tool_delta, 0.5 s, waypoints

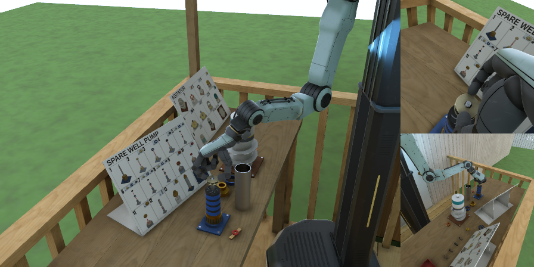R 6 799 1068, -5 94 -34, -99 -1 12, 19, tips 22 29 129, 23 82 131, 8 54 76, -13 51 68. Base. Camera 994, -2 50 87, 100 4 0

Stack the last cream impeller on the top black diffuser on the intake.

R497500508500500500485t500508497i501491497m500500501r500500500 B500500500
